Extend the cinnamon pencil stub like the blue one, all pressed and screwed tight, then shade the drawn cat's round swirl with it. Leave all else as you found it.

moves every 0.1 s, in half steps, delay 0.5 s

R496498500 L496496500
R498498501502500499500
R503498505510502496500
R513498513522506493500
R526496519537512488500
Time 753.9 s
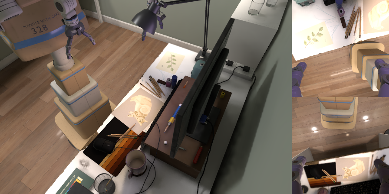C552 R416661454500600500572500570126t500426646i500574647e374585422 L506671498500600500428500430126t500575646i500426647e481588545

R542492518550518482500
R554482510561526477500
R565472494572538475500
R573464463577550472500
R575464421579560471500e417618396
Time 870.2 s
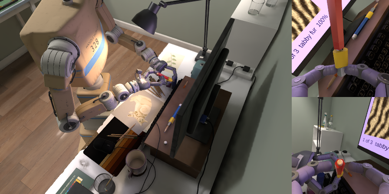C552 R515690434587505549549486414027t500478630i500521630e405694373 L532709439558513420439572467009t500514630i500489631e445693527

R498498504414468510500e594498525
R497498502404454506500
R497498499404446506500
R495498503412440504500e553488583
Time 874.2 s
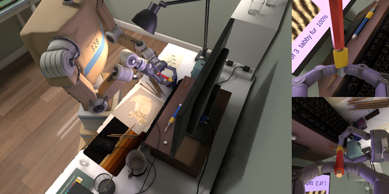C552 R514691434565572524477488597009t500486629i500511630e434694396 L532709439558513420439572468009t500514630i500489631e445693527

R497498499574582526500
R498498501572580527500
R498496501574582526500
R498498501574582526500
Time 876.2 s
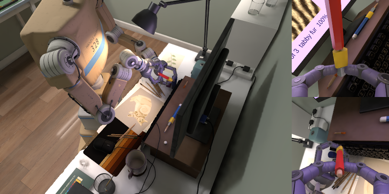C552 R515691434565572524466555424009t500486629i500511630e444691379 L532709439558513420439572467009t500514630i500488631e445693527

Rt500506497i500490495
Rt500500501i500499500
Rt500498500i500502500
Rt500496500i500504500
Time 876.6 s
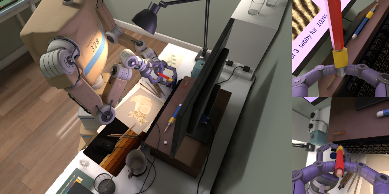C552 R515691434565572524462558428009t500486629i500511630e444691379 L532709439558513420438572467009t500514630i500488631e445693527

Rt500493500i500507499
Rt500495500i500507499
Rt500498500i500504500 L498496501
R496498500
Rt500501500
hold
R498498501491490496500
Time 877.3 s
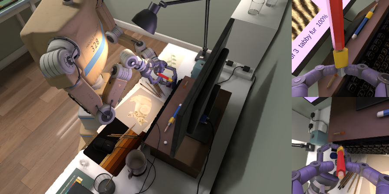C552 R515691434565572524462558428020t500480630i500517630e444691379 L532709439558513420439572468009t500514630i500489631e445693527

R498498501476474492500
R498498501457454485500
R498498501441436478500
R497498502432422475500
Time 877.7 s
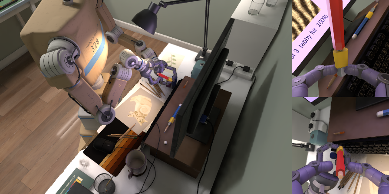C552 R515691434565572524462558428024t500480630i500520630e444691378 L532709439558513420439572467009t500514630i500489631e445693528

R497496499429420474500
R496496500429420474500
R498498501429420474500
R498498501428420473500
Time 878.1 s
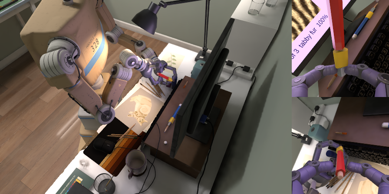C552 R515691434565572524485542411023t500480630i500520630e444691379 L532709439558513420439572467009t500514630i500489631e445693528

R498498501428420473500
R497496499426418474500
R498496501426418474500
R498498501428420473500
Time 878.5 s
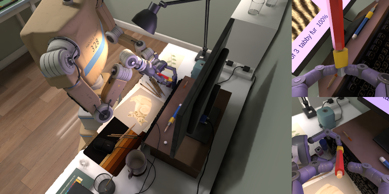C552 R515691434565572524543491410023t500480630i500520630e441692382 L532709439558513420439572467009t500514630i500489631e445693528

R497498499428420473500
R497498499426418474500
R498496501426418474500
R498498501426418474500
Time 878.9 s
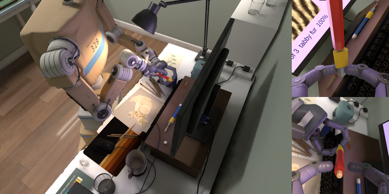C552 R515691434565572524575445463023t500480630i500520630e439693385 L532709439558513420439572467009t500514630i500489631e445693527

R497498499426418474500
R497498499426418474500
R498496501429420474500
R498496501426418474500
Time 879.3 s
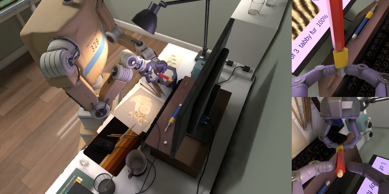C552 R515691434565572524562432538023t500480630i500520630e437694389 L532709439558513420439572467009t500514630i500489631e445693527

R498498501428420473500
R497498499428420473500
R497498499428420473500
R497498499426418474500
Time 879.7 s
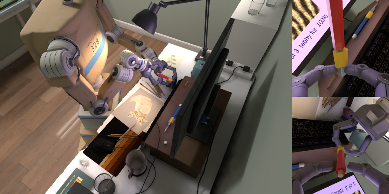C552 R515691434565572524511460591023t500480630i500520630e435694393 L532709439558513420439572467009t500514630i500489631e445693527

R498498501426420474500
R498496501434428475500
R497496499448442481500
R497498499465460487500
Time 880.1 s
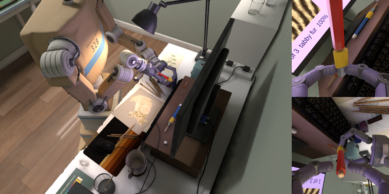C552 R515691434565572524454512588023t500480630i500520630e433694397 L532709439558513420439572467009t500514630i500489631e445693527

hold
R497498499496496498500
hold
hold
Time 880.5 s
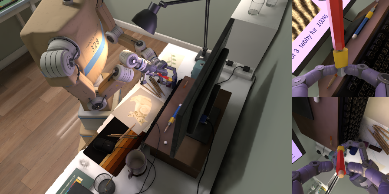C552 R515691434565572524425555537023t500480630i500520630e432694400 L532709439558513420439572467009t500514630i500489631e445693527

R498496501494496499500t500505500i500495500
R497494502491490496500
Ri500495500
R496496500500500500500t500503500i500495500
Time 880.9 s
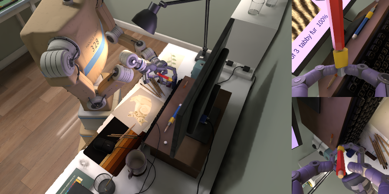C552 R515691434565572524424562521023t500480630i500520630e432694402 L532709439558513420439572467009t500514630i500489631e445693527

R497498499515518505500i500495500
R497498499531536511500t500503500i500499500
R498498501551556517500t500502498i500494496
R498498501564572523500t500507495i500487492
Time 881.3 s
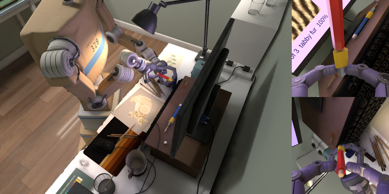C552 R514691434565572524424563515015t500484630i500516630e432694402 L532709439558513420439572467009t500514630i500489631e445693528

R498498501571578526500t500510492i500481487
R499496498574580526500t500510493i500483489
R497496499574582526500t500511494i500481489
R498496501573582525500
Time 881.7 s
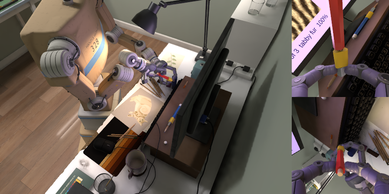C552 R514691434565572523425555537011t500486630i500514631e432694400 L532709439558513420439572467009t500514630i500489631e445693528

R498498501574582526500
R497498499573580525500
R497498499574582526500
R499496498573580525500
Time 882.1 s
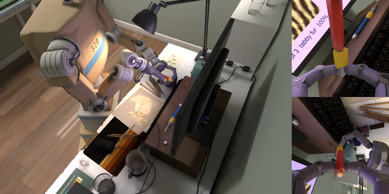C552 R515691434565572524456511589009t500487629i500512630e433694397 L532709439558513420439572468009t500514630i500489631e445693527

R498496501574580526500
R498496501571580526500
R498498501572580527500
R497498499573580525500
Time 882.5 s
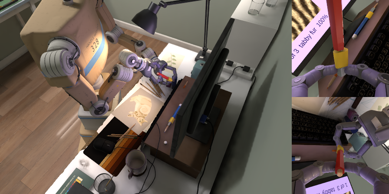C552 R514691434565572523514458590009t500487629i500512630e435694392 L532709439558513420439572467009t500514630i500489631e445693527

R497498499574582526500
R497498499573582525500
R498498501573580525500
R498498501573580525500
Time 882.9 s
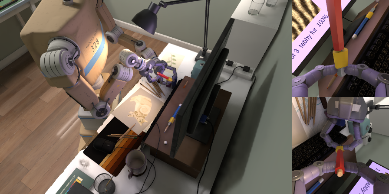C552 R515691434565572523563431536009t500487629i500512630e437694389 L532709439558513420439572467009t500514630i500489631e445693528

R498496501574580526500
R497498499574582526500
R498498501574582526500
R498498501574582526500
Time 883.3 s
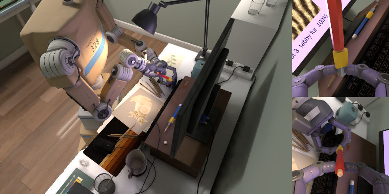C552 R515691434565572523574446460009t500487629i500512630e439693385 L532709439558513420439572467009t500514630i500489631e445693528

R498498501574580526500
R498498501570578524500
R498496501559566522500
R498498501546550516500
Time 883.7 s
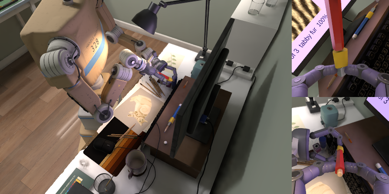C552 R515691434565572523540493409008t500487629i500512630e441692382 L532709439558513420438572467009t500514630i500489631e445693528

R497498502527528509500
hold
hold
hold
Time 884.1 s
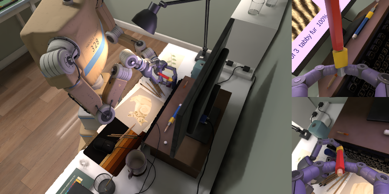C552 R515691434565572523484543411009t500487629i500512630e444691379 L532709439558513420438572467009t500514630i500488631e445693528

Rt500506497i500490495
Rt500499500i500499500
Rt500498500i500502500
Rt500496500i500504500
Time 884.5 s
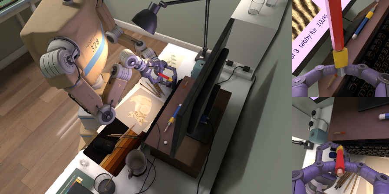C552 R515691434565572524466555424009t500487629i500512630e444690378 L532709439558513420439572467009t500514630i500488631e445693527

Rt500494500i500507499
R498498501500502500500i500507499
Rt500498500i500504500
hold
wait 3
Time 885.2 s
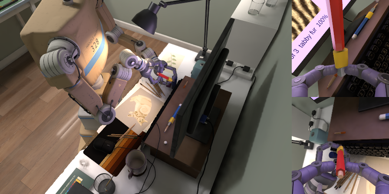C552 R515691434565572524467555424017t500482630i500516630e444690378 L532709439558513420439572468009t500514630i500489631e445693527

hold
R497496499491490496500
R497496499476472492500
R498498501457452485500
R497498502441434478500
R497498502432424475500
R497498499429420474500
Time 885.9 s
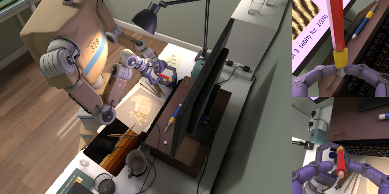C552 R515691434565572523466555424024t500480630i500520630e445690378 L532709439558513420439572467009t500514630i500489631e445693528

R498498501429420474500
R498496501428420473500
R498496501426420474500
R497498499426420474500
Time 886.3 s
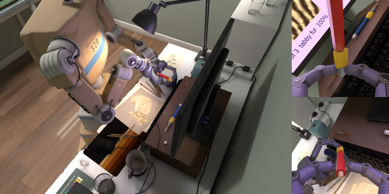C552 R515691434565572524497533406024t500480630i500520630e443691379 L532709439558513420439572467009t500514630i500489631e445693528

R497498499426418474500
R497498499426418474500
R497496502426418474500
R498498501429420474500
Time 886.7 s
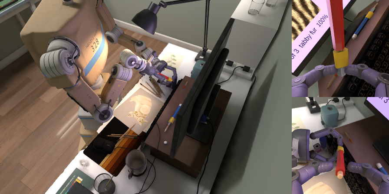C552 R515691434565572524552481417024t500480630i500520630e441692383 L532709439558513420439572467009t500514630i500489631e445693527

R498496501426418474500
R498498501426420474500
R498498501429420474500
R497498499429422474500
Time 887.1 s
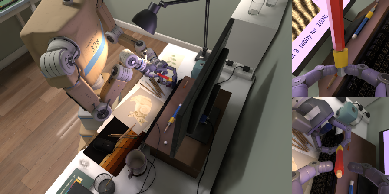C552 R515691434565572524576438479024t500480630i500520630e439693386 L532709439558513420439572467009t500514630i500489631e445693527

R497496499428420473500
R497496499426420474500
R497498502426418474500
R498498501426420474500
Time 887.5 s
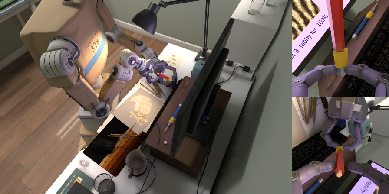C552 R515691434565572523553435554024t500480630i500520630e437694389 L532709439558513420439572467009t500514630i500489631e445693527

R498498501426418474500
R499496498427420475500
R497498499426420474500
R497498499428420473500
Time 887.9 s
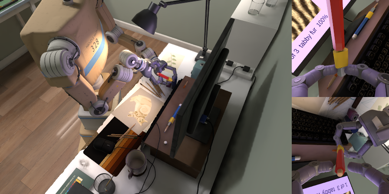C552 R515691434565572524499470595024t500480630i500520630e435694393 L532709439558513420439572467009t500514630i500489631e445693527

R497498499434428475500
R498496501445440481500e498496523
R498496501464460488500
R497498499
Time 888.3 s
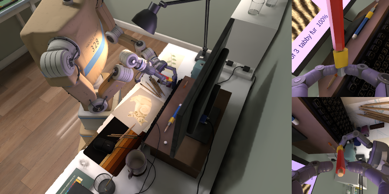C552 R515691434565572524444524580024t500480630i500520630e433694398 L532709439558513420439572467009t500514630i500489631e445693527

R497498499496496498500
hold
hold
R497498499497498499500t500506500i500495500
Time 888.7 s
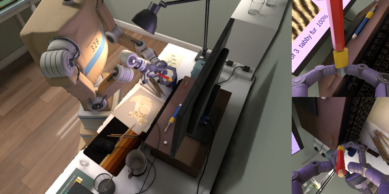C552 R515691434565572524424561524024t500480630i500520630e432694401 L532709439558513420439572467009t500514630i500489631e445693527

R497500502494496499500
R497500502496496498500t500505500i500495500
R497498499502500499500t500503500i500495500
R497496499515516505500i500495500
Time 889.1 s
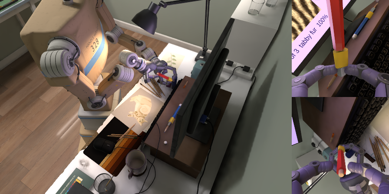C552 R515691434565572524424564514024t500480630i500520630e432694402 L532709439558513420439572467009t500514630i500489631e445693527

R498496501534536512500t500498500i500499500
R498498501552558519500t500502497i500493496
R498498501566572525500t500508494i500486491
R499498498571578526500t500512493i500482488
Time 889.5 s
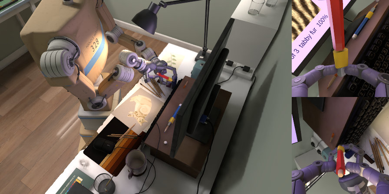C552 R514692435565572523425565511014t500485630i500515630e432694401 L532709439558513420439572467009t500514630i500489631e445693527

R498496501573580525500t500511494i500484490
R498496501573582525500t500512493i500482489
R498496501573580525500
R497498499573580525500t500512493
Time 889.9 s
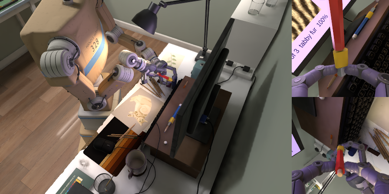C552 R514691435565572524426553541011t500485630i500513631e432694400 L532709439558513420439572467009t500514630i500489631e445693527

R497498499574582526500
R498496501574580526500
R498496501574580526500
R497498499574582526500
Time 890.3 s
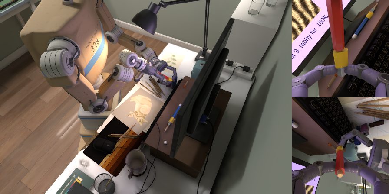C552 R515691435565572523461506592009t500486629i500512630e434694395 L532709439558513420439572467009t500514630i500489631e445693527

R497498499573580525500
R497498499573580525500
R498496501574582526500
R500496500574582526500
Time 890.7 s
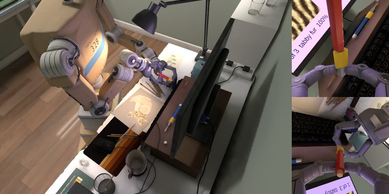C552 R515691435565572523518455588009t500487629i500512630e436694391 L532709439558513420439572467009t500514630i500489631e445693527

R498498501573580525500
R497498499573580525500
R497496499573580525500
R498496501573578525500
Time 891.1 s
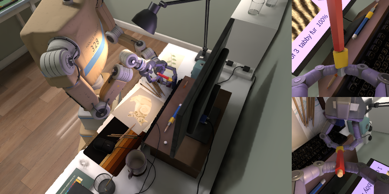C552 R515692435565572523565431531009t500487629i500512630e438693387 L532709439558513420439572467009t500514630i500489631e445693528

R498498501573580525500
R498498501574580526500
R497498499571580526500
R497498502573580525500
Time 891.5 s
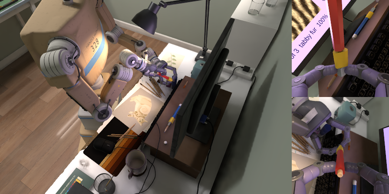C552 R515692434565572523573449454009t500487629i500512630e440693384 L532709439558513420439572467009t500514630i500489631e445693528

R498498501571578526500
R498498501559566522500
R497498502546550516500
R498498501527528509500
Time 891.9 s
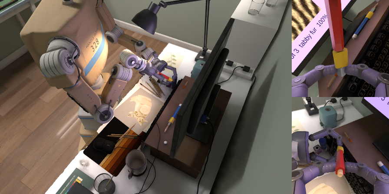C552 R515692434565572524536498407009t500487629i500512630e442692381 L532709439558513420438572467009t500514630i500489631e445693528

R497496499509510504500
hold
hold
Rt500509495i500485491
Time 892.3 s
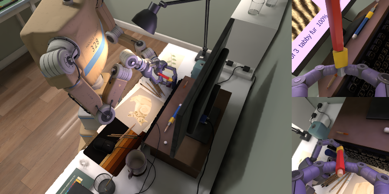C552 R515692434565572523482545413009t500487629i500512630e444690378 L532709439558513420438572467009t500514630i500489631e445693527

Rt500503499i500494498
Rt500499500i500501500
Rt500497500i500503500
R498498501t500495500i500505500
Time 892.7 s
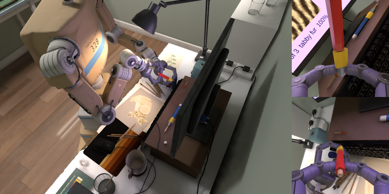C552 R515692434565572524469554422009t500487629i500512630e445690377 L532709439558513420439572467009t500514630i500489631e445693527

Rt500494500i500506500
Rt500496500
Ri500502500
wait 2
R498498501497498499500
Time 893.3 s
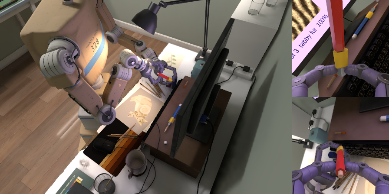C552 R515692434565572524469554421015t500484630i500515631e445690377 L532709439558513420439572467009t500514630i500489631e445693527

R498498501484482494500
R498496501468464487500
R496496500449444480500
R496498500436430477500
R498498501430422476500
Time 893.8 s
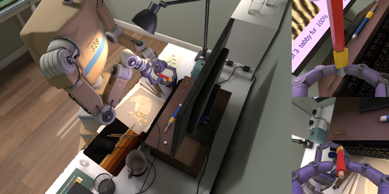C552 R515692434565572524469554421023t500480630i500519631e445690377 L532709439558513420439572467009t500514630i500489631e445693527

R498498501427420475500
R497498502426418474500
R497496499426420474500
R497496499426420474500
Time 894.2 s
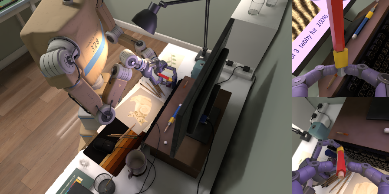C552 R515692434566572524494536407023t500480630i500519631e444690378 L532709439558513420439572467009t500514630i500489631e445693527

R498498501429420474500
R497498502429420474500
R498498501428420473500
R497498499426420474500
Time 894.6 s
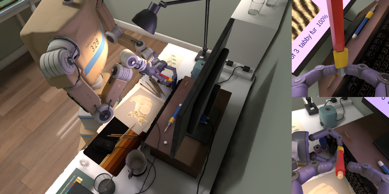C552 R515692434565572524548484414023t500480630i500519631e441692382 L532709439558513420439572467009t500514630i500489631e445693527

R497498499424418475500
R498496501427420475500
R498496501429420474500
R498498501426420474500
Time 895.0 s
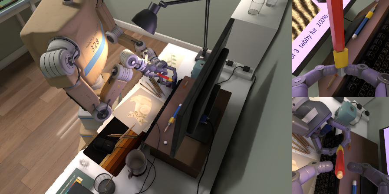C552 R515692435565572524576440473023t500480630i500519631e439693385 L532709439558513420439572467009t500514630i500489631e445693527

R497498499426420474500
R497498499426418474500
R498496501426418474500
R498496501426420474500
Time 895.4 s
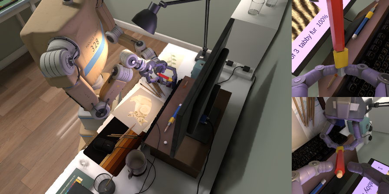C552 R515692434565572524557433548023t500480630i500519631e437694389 L532709439558513420439572467009t500514630i500489631e445693527

R498498501426420474500
R497498499426418474500
R497498499429420474500
R497498499426420474500
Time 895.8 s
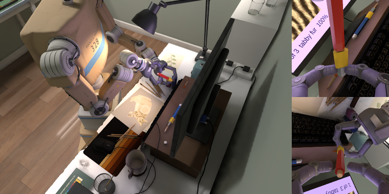C552 R515692434565572524504466594023t500480630i500519631e435694392 L532709439558513420439572467009t500514630i500489631e445693527

R498498501429424474500
R499496498441434478500
R497496499454448484500
R497496499473470491500
